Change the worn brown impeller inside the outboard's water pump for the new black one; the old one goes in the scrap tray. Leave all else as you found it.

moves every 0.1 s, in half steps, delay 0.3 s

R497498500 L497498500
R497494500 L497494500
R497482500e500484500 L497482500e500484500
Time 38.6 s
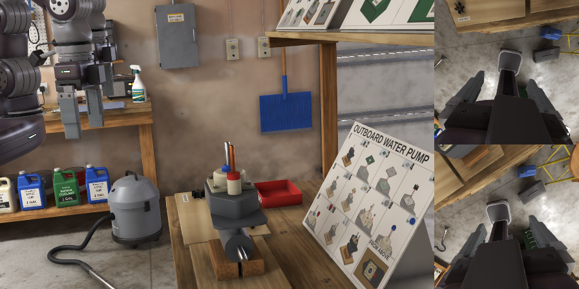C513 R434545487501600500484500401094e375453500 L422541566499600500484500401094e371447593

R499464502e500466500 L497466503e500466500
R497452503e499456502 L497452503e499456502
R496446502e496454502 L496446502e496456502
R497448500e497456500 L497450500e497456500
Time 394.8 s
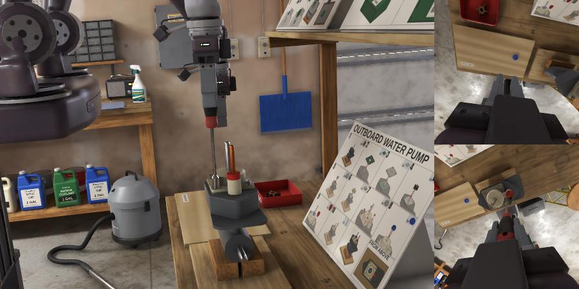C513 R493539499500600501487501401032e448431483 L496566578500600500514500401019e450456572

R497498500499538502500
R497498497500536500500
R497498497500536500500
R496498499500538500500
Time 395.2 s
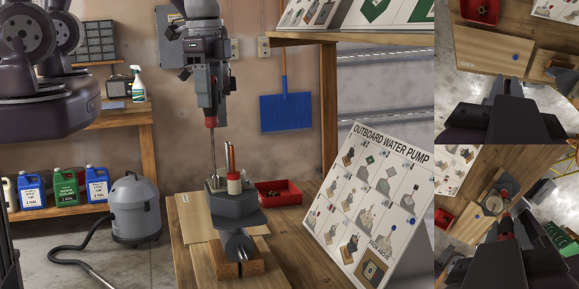C513 R493539499500600500448500415032e448431483 L495566578500600500514500401019e450456572

R497498500499538502500
R497498500499536502500
R496498499500536500500
R497498500500490500500
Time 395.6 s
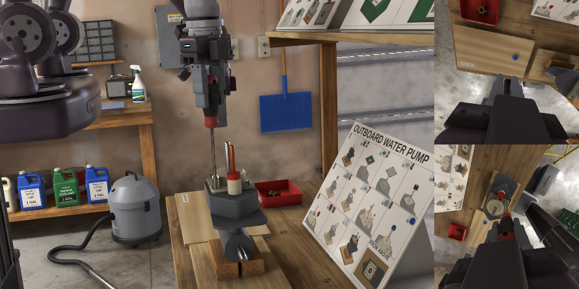C513 R493539499500600501427501432032e448431483 L496566578500600500514500401019e450456572

hold
hold
hold
hold
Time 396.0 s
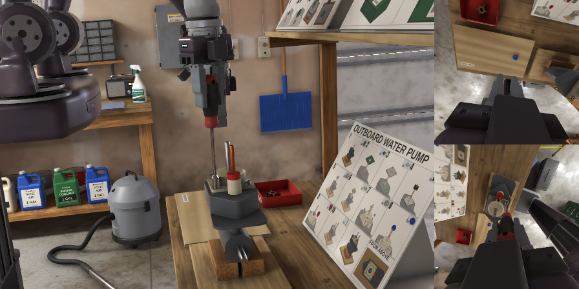C513 R493539499500600500423500436032e448431483 L495566578500600500514500401019e450456572

R497496497500514500500
R497494497500530500500
R496496499500536500500
R497498500500536500500
R497498500500498500500
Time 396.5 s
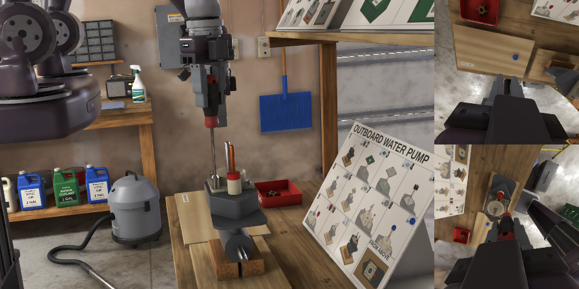C513 R493538499500600500421500438032e448431483 L496566578500600500514500401019e450456572

hold
hold
hold
hold
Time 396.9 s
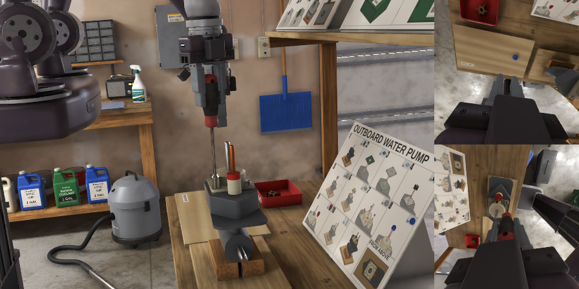C513 R493538499500600500413500450032e447431483 L495566578500600500514500401019e450456572

R497490497
R497482497
R497472500
R497462500500492500500
R497454500500454500500
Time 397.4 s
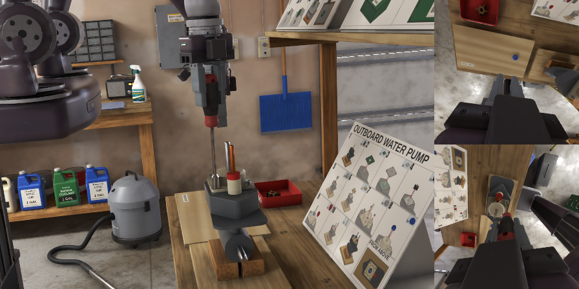C513 R493538499500600501415500447032e447431483 L496566578500600500514500401019e450456572

R499454502500412500500
R498470509500390500500
R495488516500386500500
R493498528500386500500
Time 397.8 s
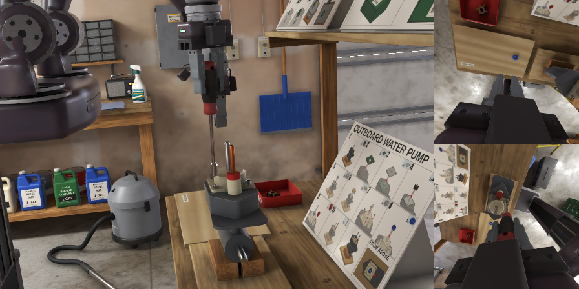C513 R493531499500600501423500436032e443428481 L495566578500600500514500401019e450456572

R493498541502386501500
R495498550502384501500
R501498552500384500500
R513498547500386500500
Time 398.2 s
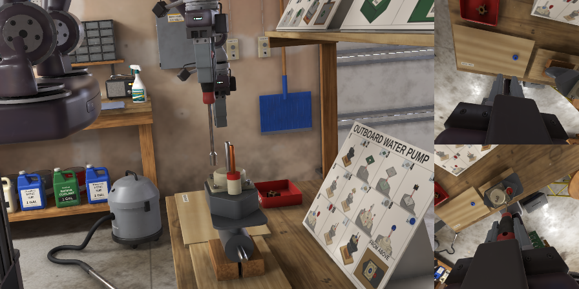C513 R492527502500600500494500400032e441427482 L495566578500600500514500401019e450456572

R524500540502388501500
R538500533502386501500
R541498526502388501500
R539498519503384500500
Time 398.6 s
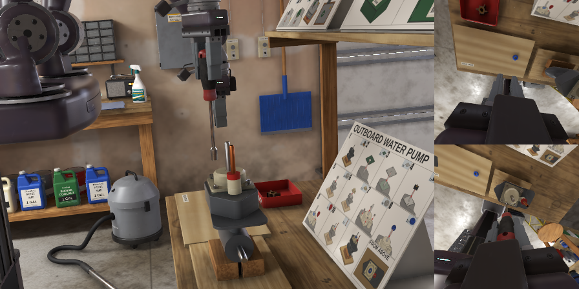C513 R493527513500600500570500429032e444429487 L495566578500600500514500401019e450456572

R532500511501386498500
R519510505501386498500
R506520502501392498500
R500518500501416498500
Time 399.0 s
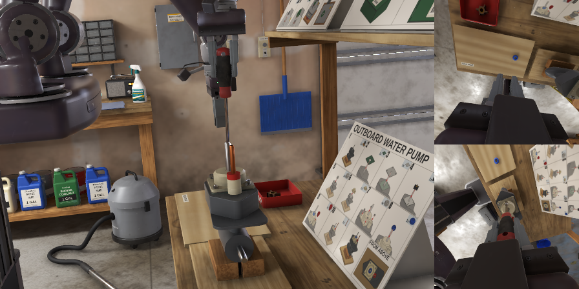C513 R502527519499600500600501505032e451433491 L496566578500600500514500401019e450456572

R498510499500444500500
R498504499500472500500
R498500499
hold
